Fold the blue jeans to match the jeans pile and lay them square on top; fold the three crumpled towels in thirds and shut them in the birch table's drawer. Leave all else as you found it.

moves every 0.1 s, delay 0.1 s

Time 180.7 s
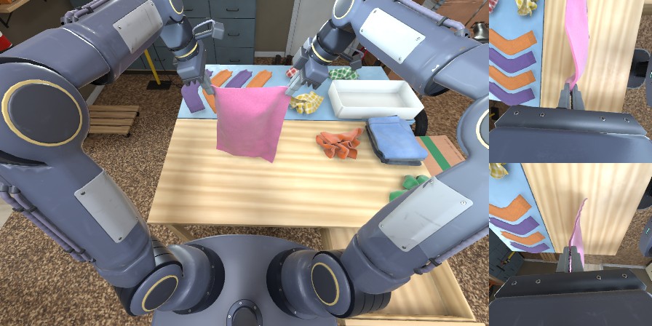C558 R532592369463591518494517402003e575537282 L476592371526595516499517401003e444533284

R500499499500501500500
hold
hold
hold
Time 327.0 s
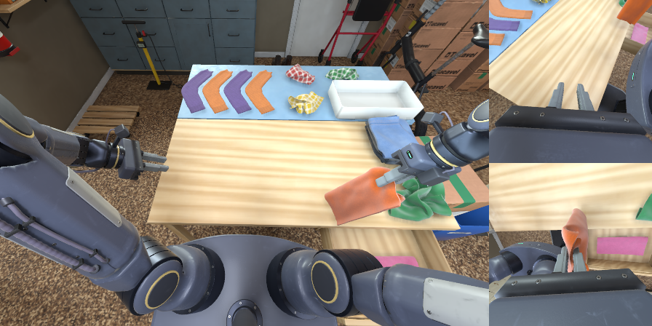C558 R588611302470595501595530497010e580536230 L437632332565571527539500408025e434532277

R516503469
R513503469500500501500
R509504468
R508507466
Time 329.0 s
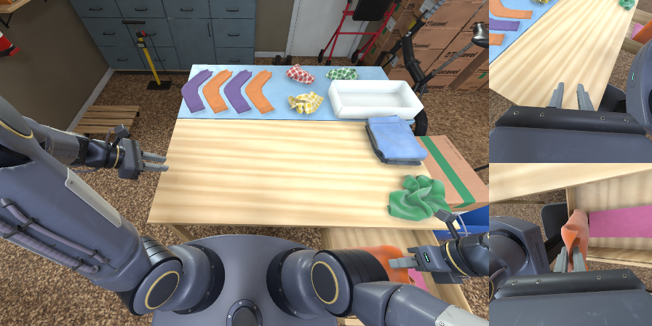C558 R599645262466594500594534497010e579543213 L437632332565571527539500408025e434532277

hold
hold
R499500500
hold
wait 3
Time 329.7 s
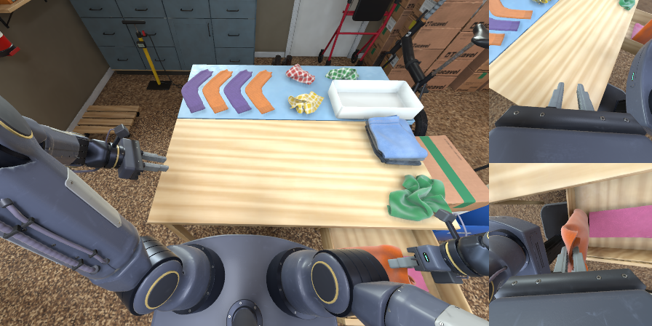C558 R599645262466594500594534497010e579543213 L437632332565571527539500408025e434532277

hold
hold
R507501496
R515502491501501501500
R516503491
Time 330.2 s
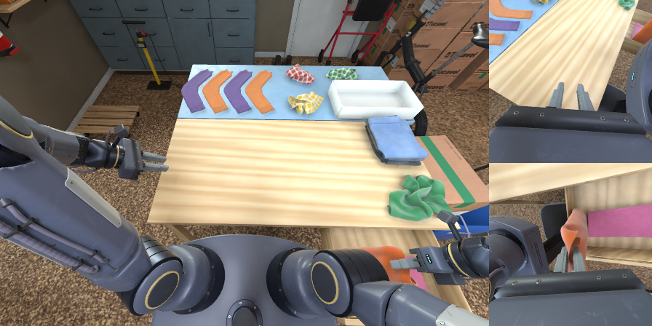C558 R601646260466594501594534497010e580543213 L437632332565571527539500408025e434532277

R514505493
R511511496
R509516498
R508519499
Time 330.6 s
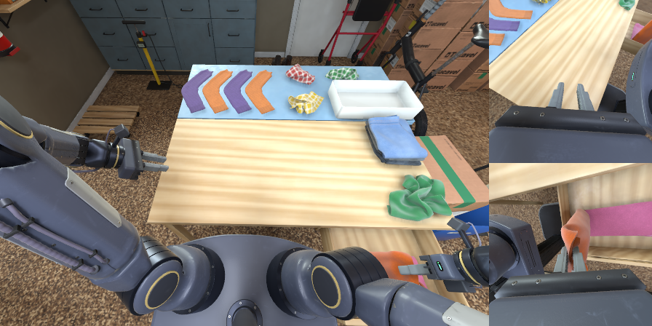C558 R606649258465594502594535496010e583544214 L437632332565571527539500408025e434532277

R509519500
R511519501
R513518501
R514518500
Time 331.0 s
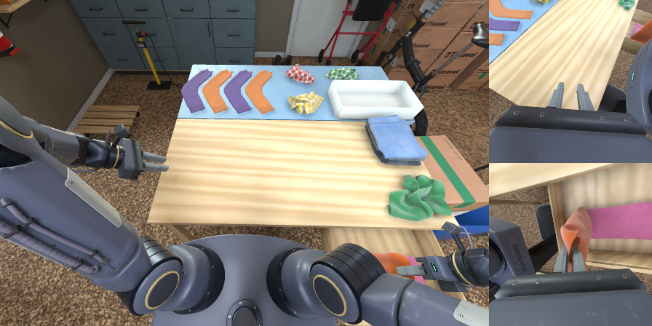C558 R611658258465594501594535496010e592549215 L437632332565571527539500408025e434532277

R515517500
R515517501
R516517501
R518517500
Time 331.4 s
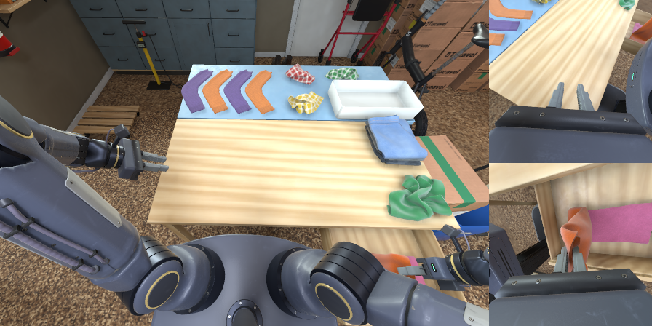C558 R618666259465594501594535496010e601557213 L437632332565571527539500408025e434532277

R518516500
R518516500
R518517500
R518517500
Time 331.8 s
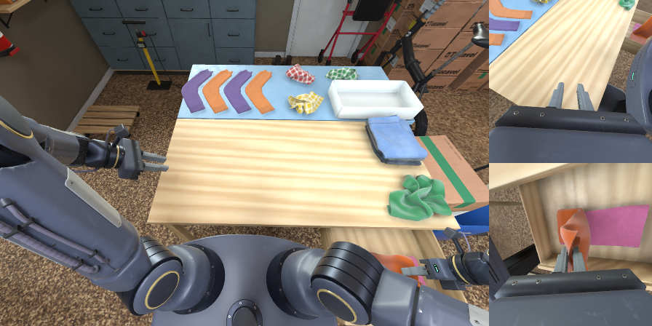C558 R626674259465594501594535496010e609565213 L437632332565571527539500408025e434532277

R518516501
R517517501500500499500
R517517500
R517517500500500498500
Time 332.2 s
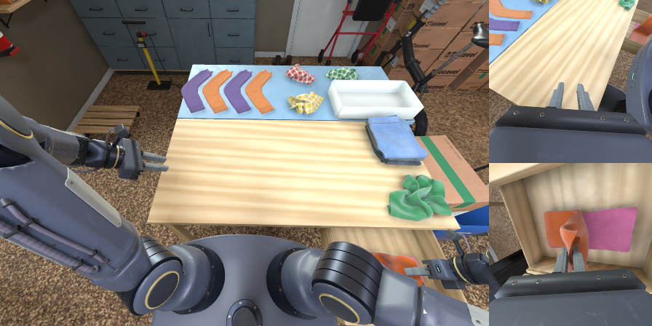C558 R633681259465594501594535496010e615574213 L437632332565571527539500408025e434532277

R516516501
R517516501500500498500
R516516500
R515515500
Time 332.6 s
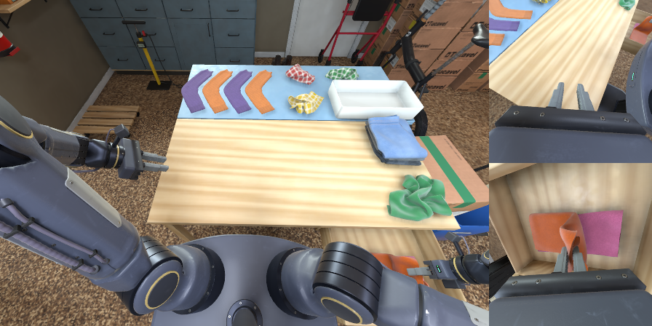C558 R640688259467594501594533496010e620583214 L437632332565571527539500408025e434532277

R514515500500500498500
R513515501
R513514501500500497500
R512514500500500496500
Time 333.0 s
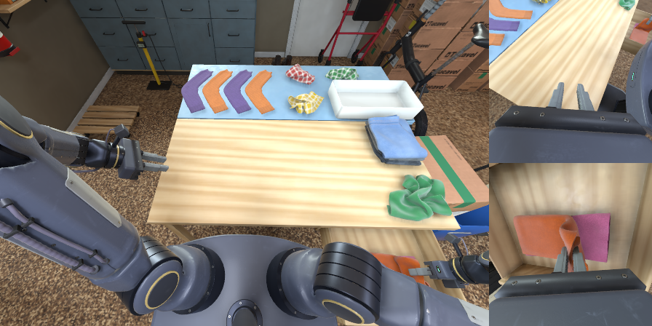C558 R648696260469595502595531497010e623590215 L437632332565571527539500408025e433532277

R512515500500500495500
R511515500500500495500
R510513501500500495500
R505507500
